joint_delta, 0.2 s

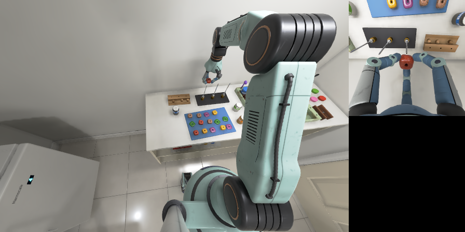R joints 0 38 78 0 60 -68, 590 2 206, 1 0 -100, 36 93 0, 29, tips 0 -23 147, 19 11 146, -20 11 146. Torso joints 317. Base. Camera 34 211 731, 49 0 -87, 1 -100 0

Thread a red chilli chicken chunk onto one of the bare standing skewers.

R500506513500481500485t500504498i495496498m504497498
